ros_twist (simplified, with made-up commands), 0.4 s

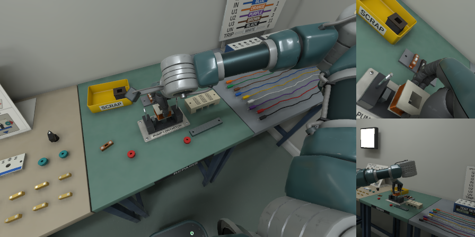R 481 -86 90, 0 0 -100, 99 13 0, 42, tips 15 18 125, 24 74 125, 7 74 125, -10 43 56, -22 41 51. Base. Camera 125 -28 482, 59 -20 -79, -32 -95 0

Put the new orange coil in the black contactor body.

twist: {linear: {x: 0.003, y: 0.002, z: -0.013}, angular: {x: -0.01, y: 0.03, z: -0.02}}
gripper: {position: 0.027}
thumb: {thumb_x: 0.000, thumb_y: 0.000, thumb_z: 0.000}
index: {index_x: 0.000, index_y: 0.000, index_z: 0.000}
middle: {middle_x: 0.000, middle_y: 0.000, middle_z: 0.000}
ring: {ring_x: 0.000, ring_y: 0.000, ring_z: 0.000}
little: {little_x: 0.000, little_y: 0.000, little_z: 0.000}
cmd_vel: {linear: {x: 0.000, y: 0.000}, angular: {z: 0.000}}
